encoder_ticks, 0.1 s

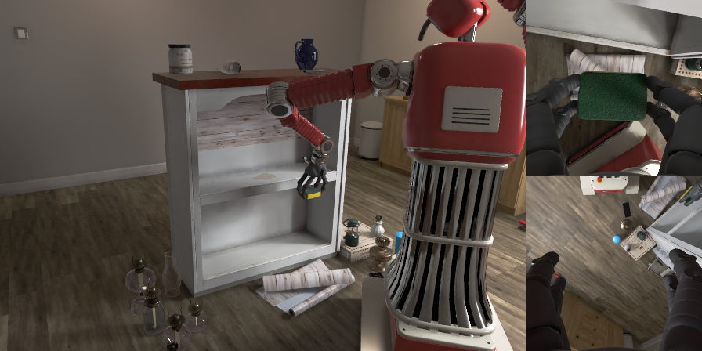R joints 145 6 -81 69 124 -113 -16, 476 28 1085, -1 0 -100, 0 100 0, 126, tips 18 -74 147, 18 74 147, -18 74 147, -18 -74 147. L joints -8 79 -21 117 -140 57 6, 338 490 441, 13 18 -98, 77 -63 -1, 73, tips 18 44 147, 18 -45 146, -18 -51 146, -18 46 146. Torso joints 192. Camera -1359 294 1082, 92 22 -32, 24 -97 1
3697,2112,1122,2830,3463,762,1860,126,18,-74,147,18,74,147,-18,74,147,-18,-74,147,1953,2943,1805,3376,450,2699,2121,73,18,44,147,18,-45,146,-18,-51,146,-18,46,146,192

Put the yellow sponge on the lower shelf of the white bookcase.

3710,2112,1154,2844,3454,746,1886,126,18,-74,147,18,74,147,-18,74,147,-18,-74,147,1935,2968,1822,3393,442,2681,2150,70,18,43,147,18,-43,147,-18,-51,146,-18,45,146,167
